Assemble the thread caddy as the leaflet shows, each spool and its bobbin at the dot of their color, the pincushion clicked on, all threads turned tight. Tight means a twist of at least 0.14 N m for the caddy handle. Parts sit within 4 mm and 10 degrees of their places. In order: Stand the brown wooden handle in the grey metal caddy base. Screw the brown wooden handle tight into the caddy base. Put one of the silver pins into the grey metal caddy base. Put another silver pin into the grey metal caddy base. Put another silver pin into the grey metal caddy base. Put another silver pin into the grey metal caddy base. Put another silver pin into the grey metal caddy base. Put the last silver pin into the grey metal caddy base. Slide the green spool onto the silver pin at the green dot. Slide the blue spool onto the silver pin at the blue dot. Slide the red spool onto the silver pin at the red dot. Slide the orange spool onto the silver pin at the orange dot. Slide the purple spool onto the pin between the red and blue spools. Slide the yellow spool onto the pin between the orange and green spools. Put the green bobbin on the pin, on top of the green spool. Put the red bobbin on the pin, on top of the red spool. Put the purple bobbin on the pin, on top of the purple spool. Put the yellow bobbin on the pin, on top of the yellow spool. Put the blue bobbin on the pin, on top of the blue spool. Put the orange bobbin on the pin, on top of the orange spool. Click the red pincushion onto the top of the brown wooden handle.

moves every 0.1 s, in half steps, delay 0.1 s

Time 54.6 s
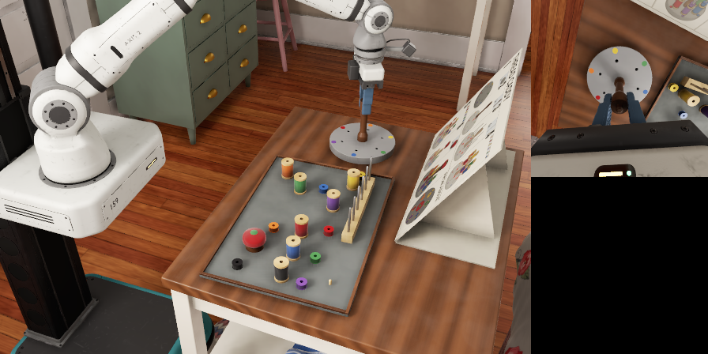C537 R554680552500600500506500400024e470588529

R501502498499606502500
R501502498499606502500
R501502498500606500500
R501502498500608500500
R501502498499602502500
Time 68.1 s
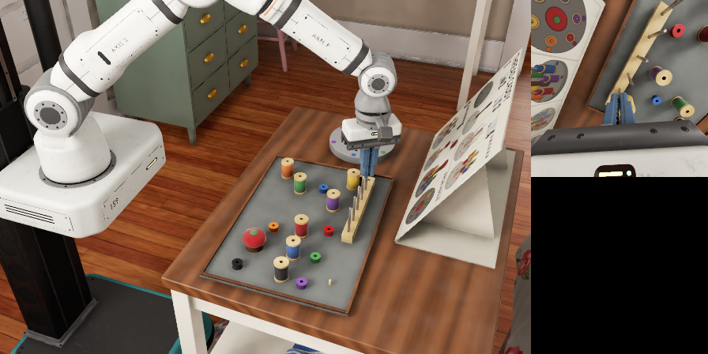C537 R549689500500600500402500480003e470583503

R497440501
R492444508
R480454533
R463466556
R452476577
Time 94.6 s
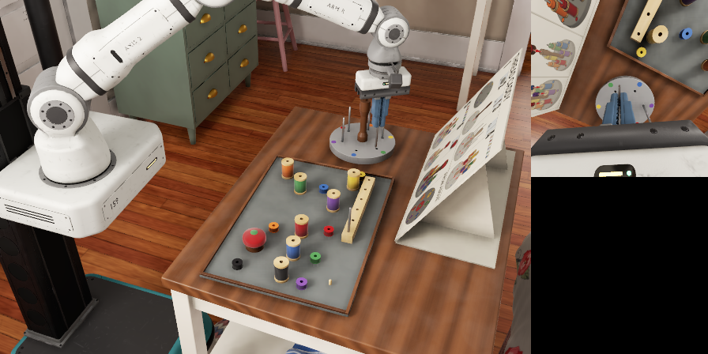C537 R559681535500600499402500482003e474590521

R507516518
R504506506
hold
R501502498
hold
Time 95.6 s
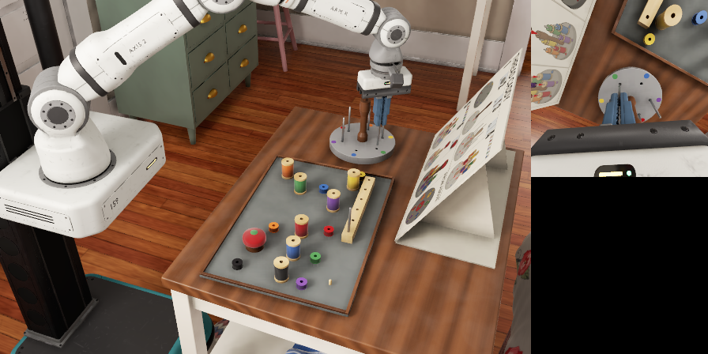C537 R562684541500600500402500482003e476594524

R499506497
R499514497
R499518497
R501520498
R501522498
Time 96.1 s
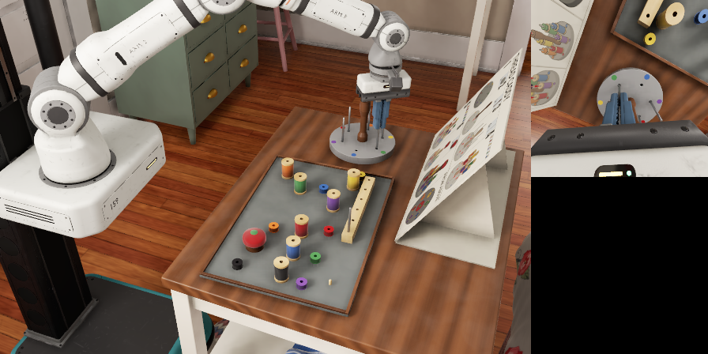C537 R561686541500600500402500482003e476594524

R501522498
R502514496
R502506496
hold
hold
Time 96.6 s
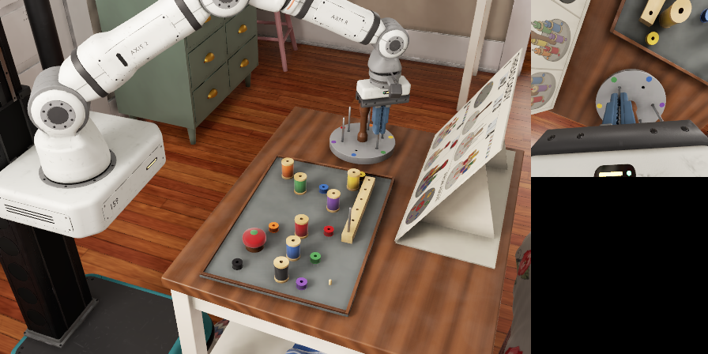C537 R561689541500600500402500482003e477596524

R501502498500500500513
hold
hold
hold
hold
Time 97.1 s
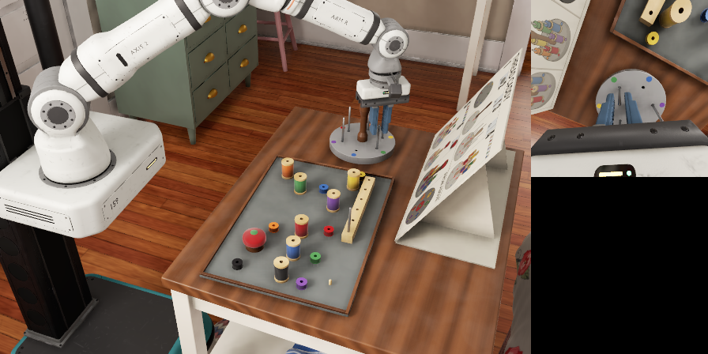C537 R561689541500600500402500482016e477596524

hold
hold
hold
hold
R499478497
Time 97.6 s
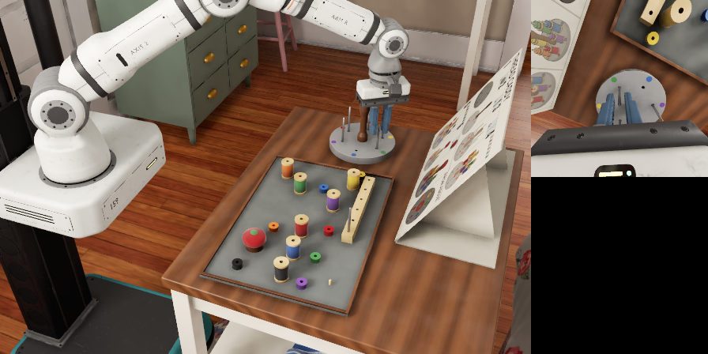C537 R561689541500600500402500482016e477596524

R500452496
R500436485
R499440467500500500503
R496448438
R494458413
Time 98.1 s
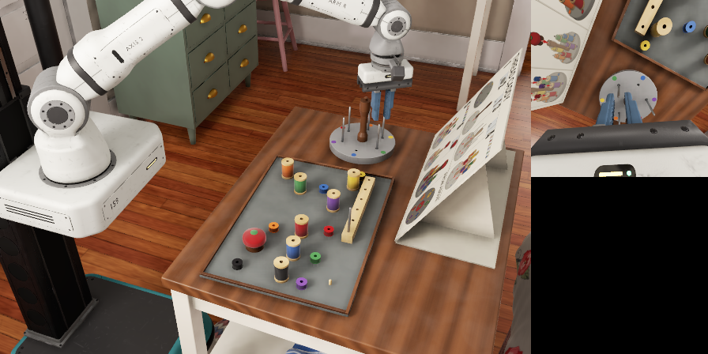C537 R561678539500600500402500482016e474591522

R489468398
R486480394
R482488394
R478494395
R473500395
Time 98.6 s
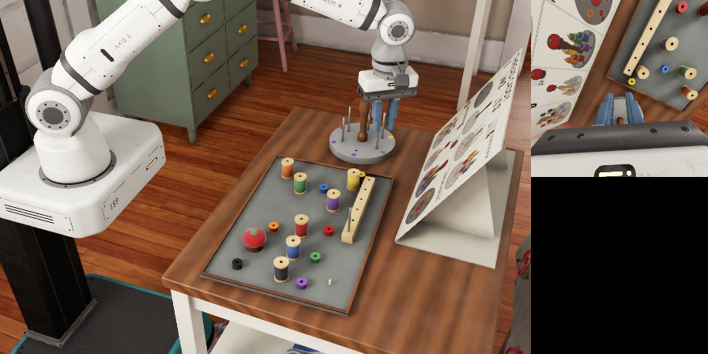C537 R557670512500600500402500482019e469583510

R469502395
R463506397
R460510400
R454516404
R451520405
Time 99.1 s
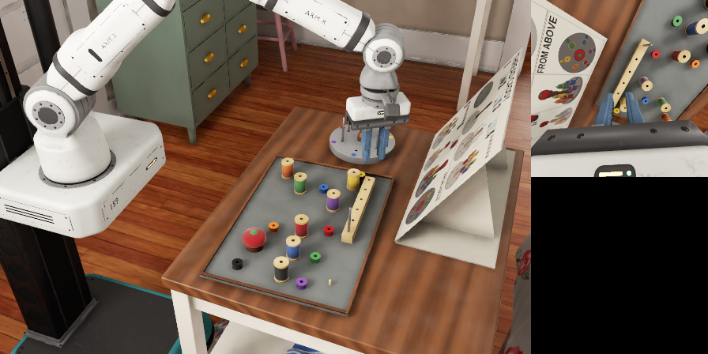C537 R548671486501600500402501482019e464577498

R451528412
R454534419
R466540442
R480536465
R491524485
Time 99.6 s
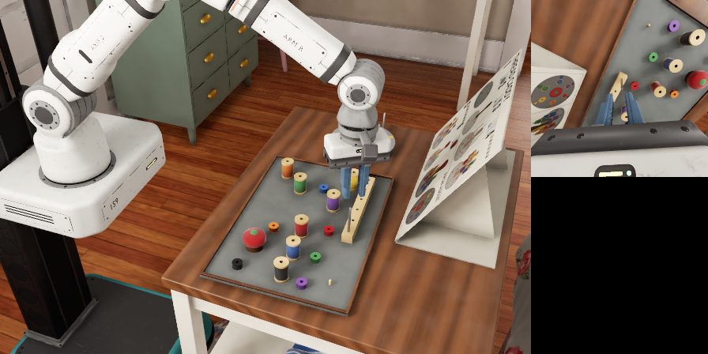C537 R537678467500600500402500482019e459574489

hold
hold
hold
hold
hold
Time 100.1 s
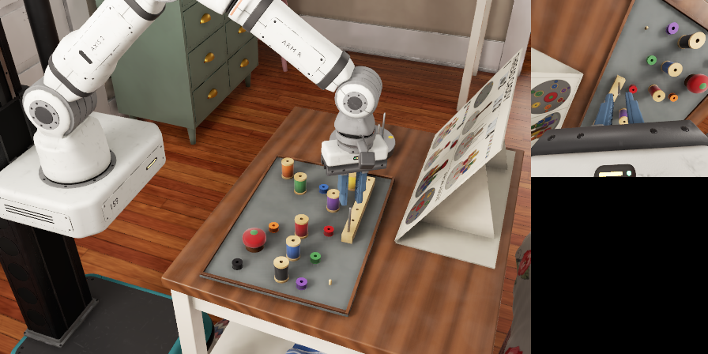C537 R536680466500600500402500482019e459575488

R502514496502500501500
R503528497
R503538497
R501538498
R499534497
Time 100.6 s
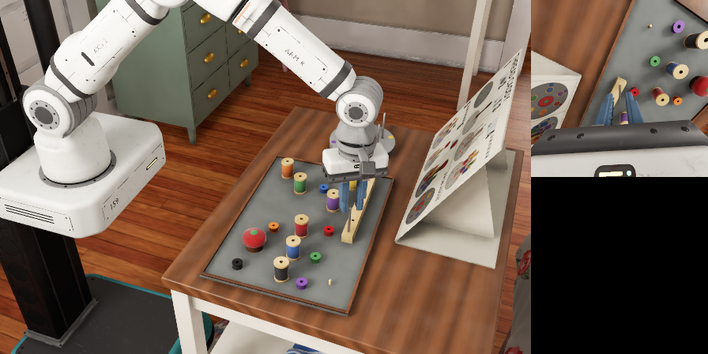C537 R536685466500600500402500482019e461577487

R501524498
R501512498
R501506498
hold
R502502496500500500481
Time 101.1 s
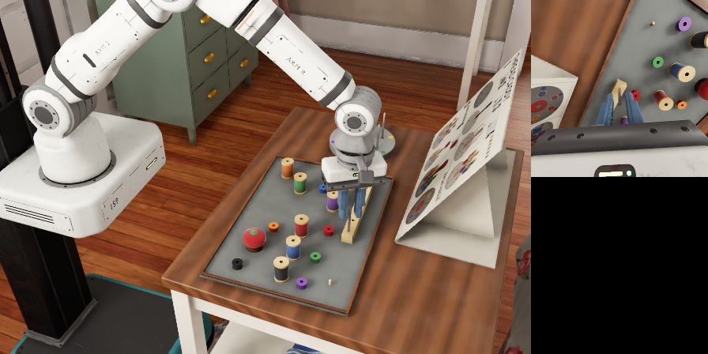C537 R536689466500600500402500482019e463579487

R501502498
hold
hold
hold
hold
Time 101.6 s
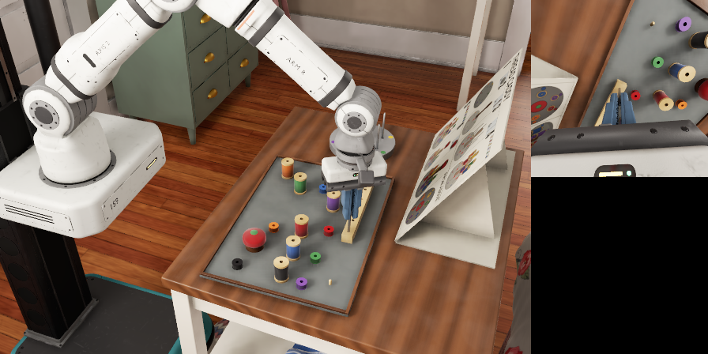C537 R536689466500600500402500482004e463579487

hold
hold
R502476496
R501450498
R501438503
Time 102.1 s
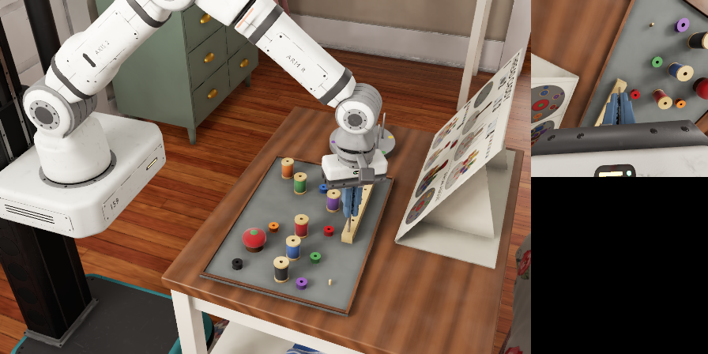C537 R536686466500600500402500482003e462578487

R504446515
R511460546
R515472578
R518486601
R521496609
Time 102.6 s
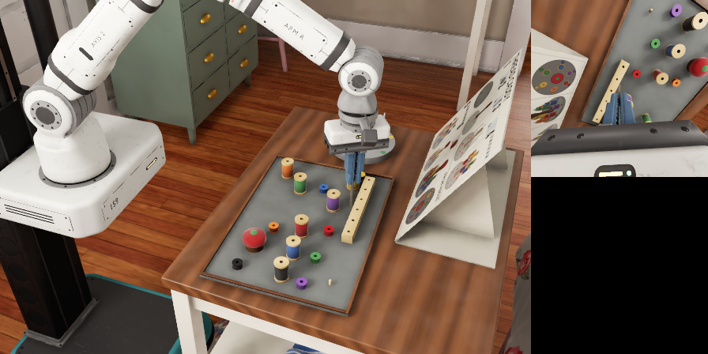C537 R538674478500600500402500482003e458573492

R522504612
R520506611
R520510611
R520514611
R522518612
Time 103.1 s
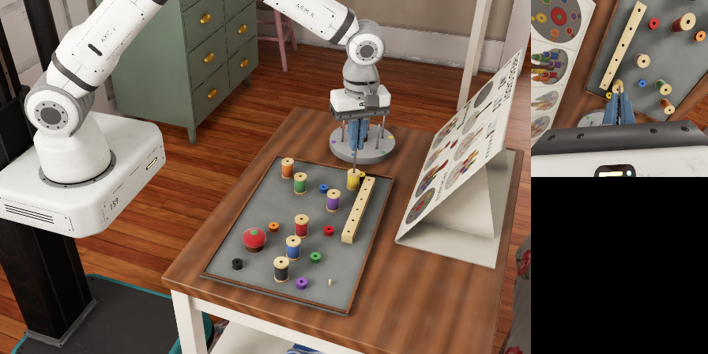C537 R543675507500600500402500482003e461574506

R520520611
R519522608
R518526601
R515528578
R509528550
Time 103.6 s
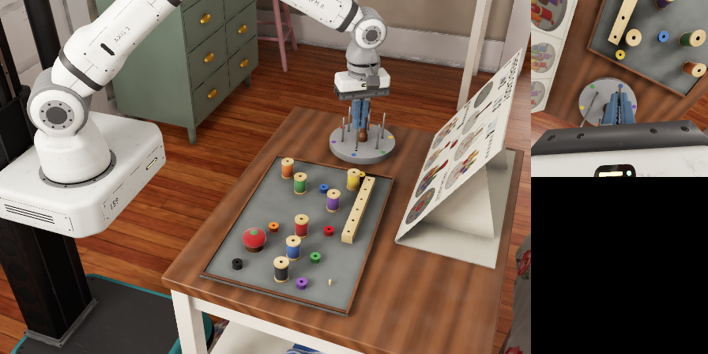C537 R548681535500600500402500482003e466580519

R505518524
R503508508
hold
hold
R502508496
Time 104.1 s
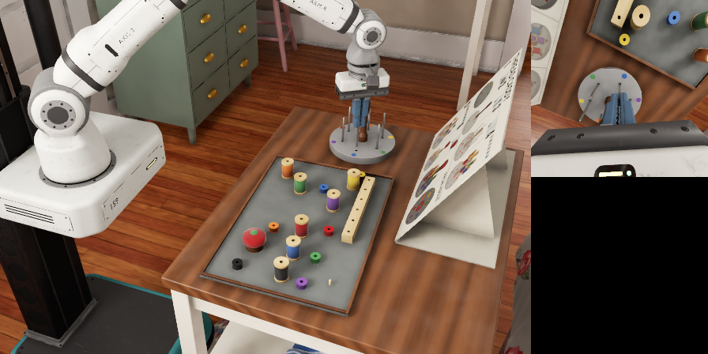C537 R549684540500600500402500482003e468583523

R501514498
R501518498
R501520498
R500522496
R500522496
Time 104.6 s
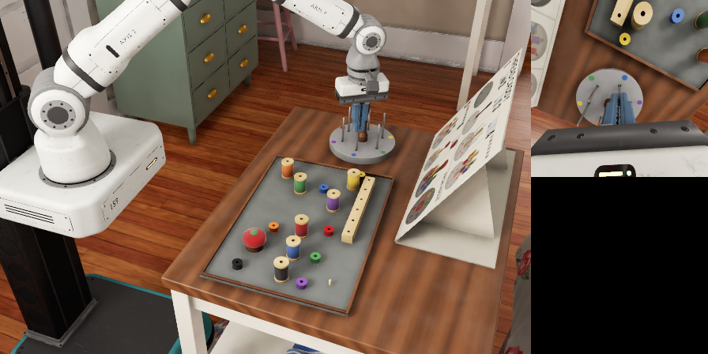C537 R549687540500600500402500482003e469584523

R501514498
hold
R501502498
hold
R501502498500500500513
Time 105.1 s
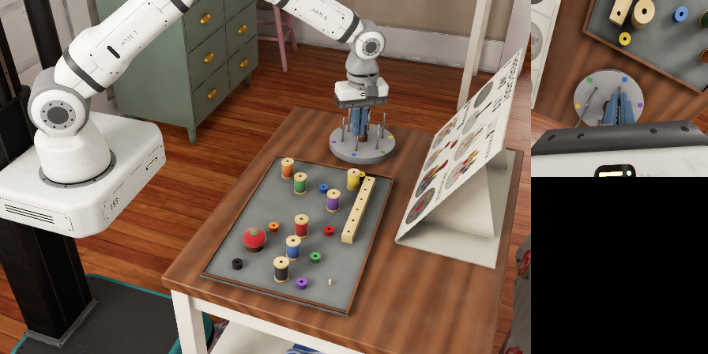C537 R549689540500600500402500482003e470585523

hold
hold
hold
hold
hold
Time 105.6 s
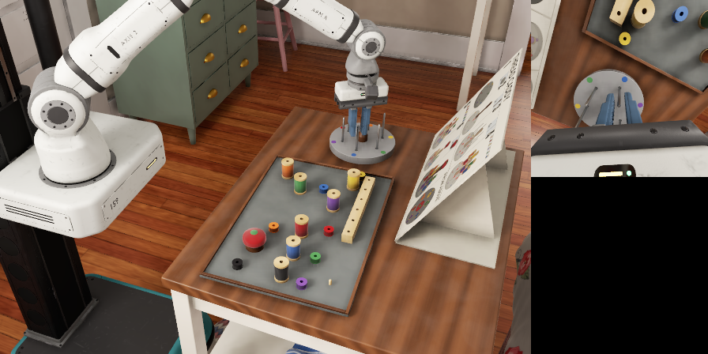C537 R549689540500600500402500482016e470585523

hold
R502478496
R502454496
R499438487
R497444472499500502526
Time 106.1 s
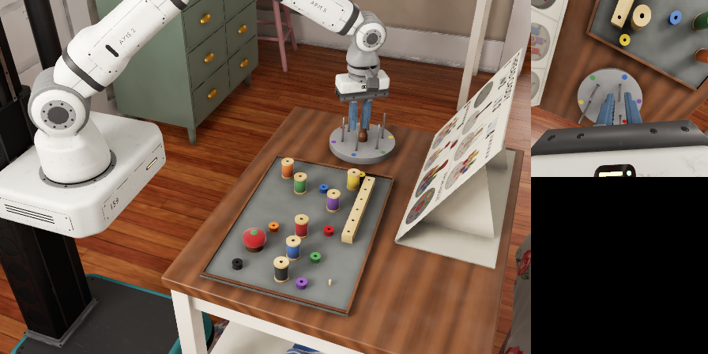C537 R549683540500600500402500482016e468583523

R494456443
R487474418
R476492403
R465506403
R450518413
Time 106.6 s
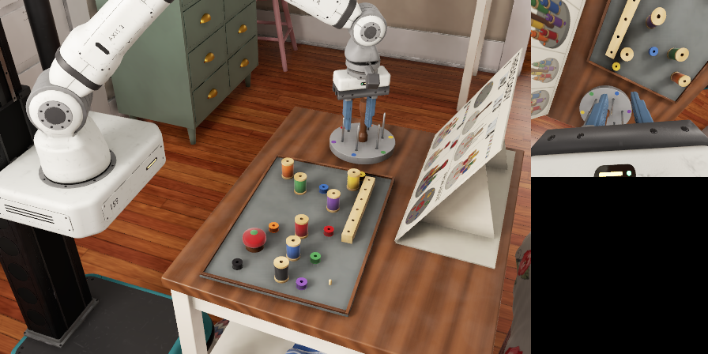C537 R545675522500600500402500482041e463576515

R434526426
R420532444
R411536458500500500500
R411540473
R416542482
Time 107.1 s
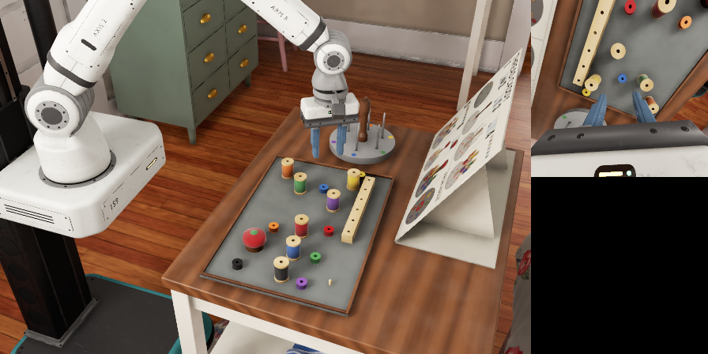C537 R526682507500600500402500482042e454568507

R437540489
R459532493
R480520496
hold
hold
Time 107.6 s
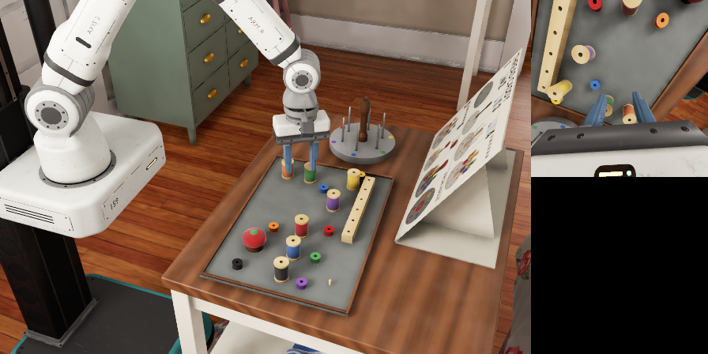C537 R514690506500600500402500482042e450565506

hold
hold
R513496516
R526490537
R537490555
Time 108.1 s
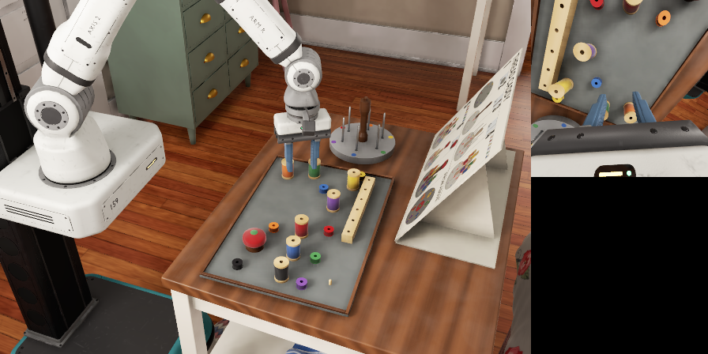C537 R515689508500600500402500482042e450565507

R539494560
R532506548
R520518530
R509516510
hold
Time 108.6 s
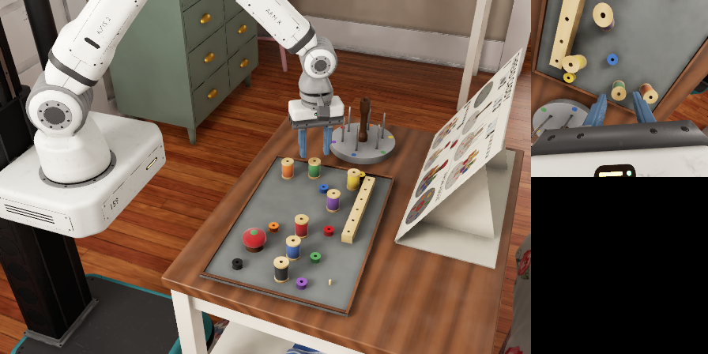C537 R522689519500600500402500482042e454568513

hold
hold
hold
R502514496
R502526496
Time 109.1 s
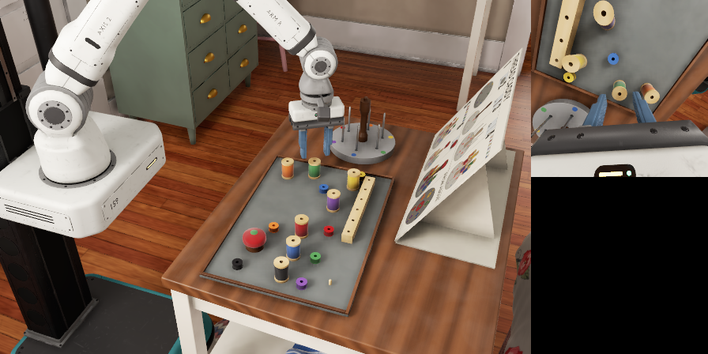C537 R523690520500600500402500482042e455569513

R502530496
R501526498
R499522497
R501518498
R501512498
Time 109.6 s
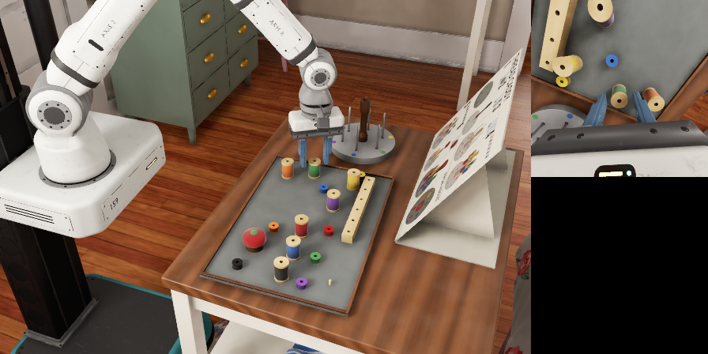C537 R523696520500600500402500482042e458571513

hold
R501502498
R502500496500500500479
R502502496
R501502498
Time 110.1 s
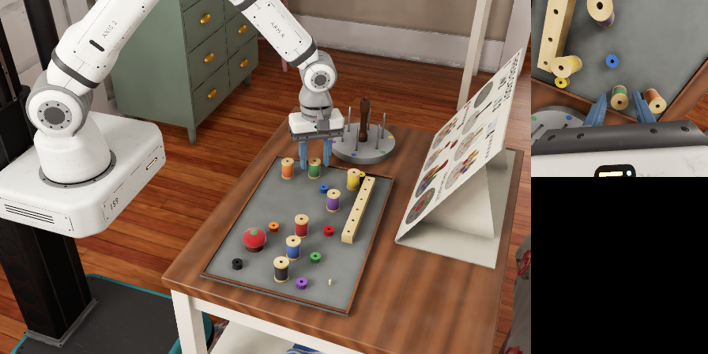C537 R523697520500600500402500482042e459572513

hold
hold
hold
R501502498502500501494
hold
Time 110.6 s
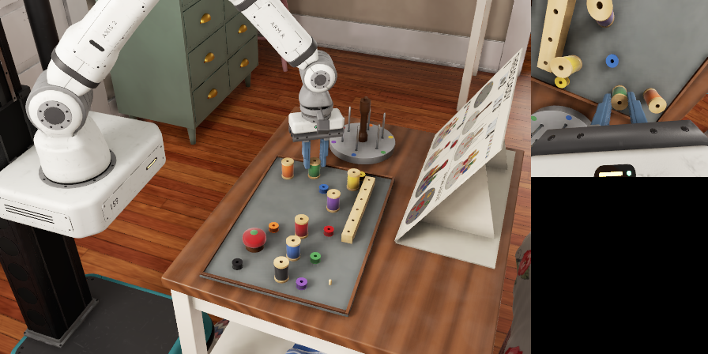C537 R523697520500600500402500482026e459572513

hold
R503484497
R507466499
R521454507
R536452518
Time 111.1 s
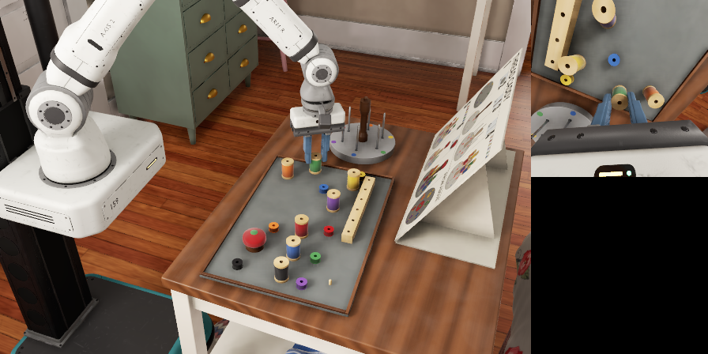C537 R523694520500600500402500482026e457571513

R556448526
R569442532
R575442534
R576444535
R578446536
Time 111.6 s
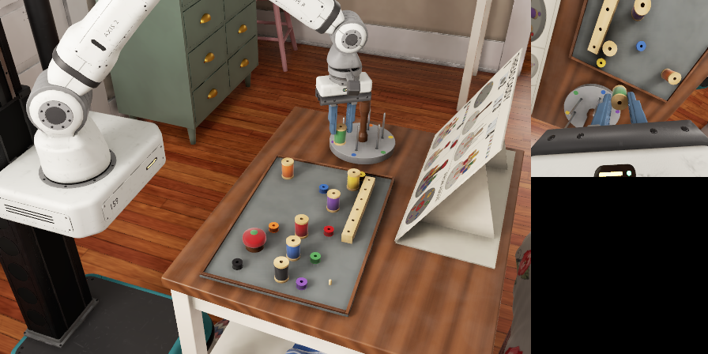C537 R539678528499600500402499482026e459572516

R578448537
R578456537
R573464533
R557480524
R539496516
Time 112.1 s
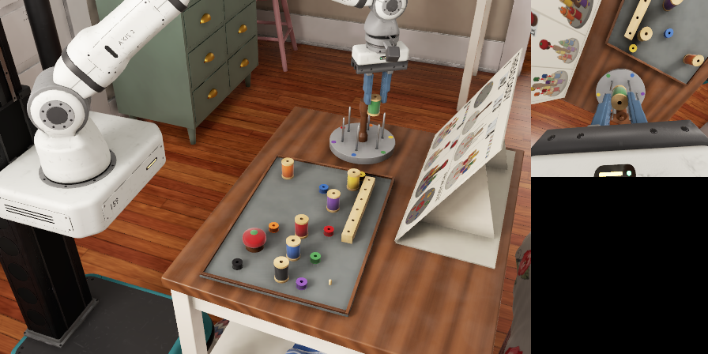C537 R558665537499600500402499482026e469583520

R521502507
R510504502
hold
hold
hold
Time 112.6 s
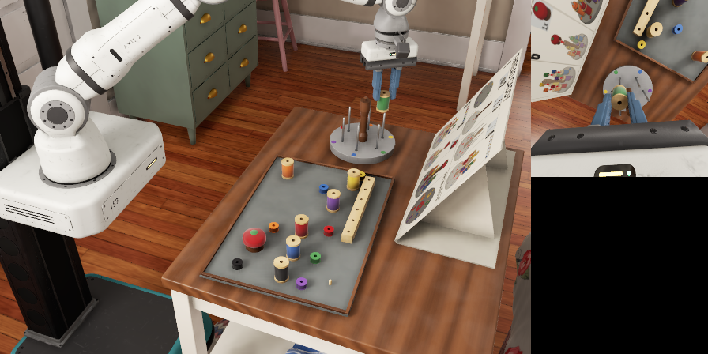C537 R562665539500600500402500482026e472589522

R499524502
R497546507
R499556508
R499548502
R501534498
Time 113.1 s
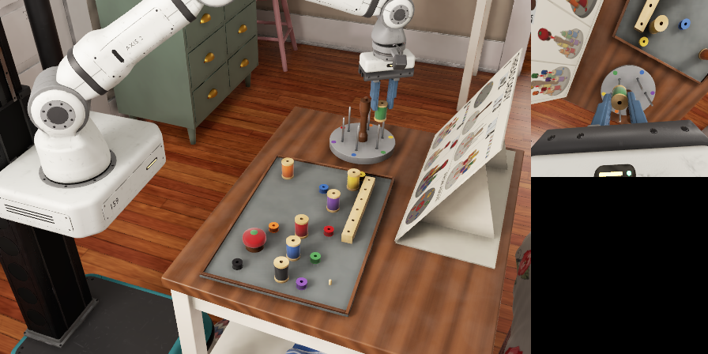C537 R562674541499600500402499482026e474590523

R501528498
R501534498
R501544498
R501548498
R501548498
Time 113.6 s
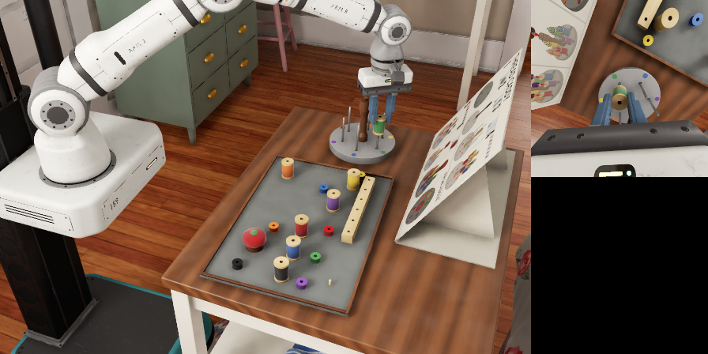C537 R562683541499600500402500482026e475593523

R499550497
R501548498
R501534498
R501518498
R501506498
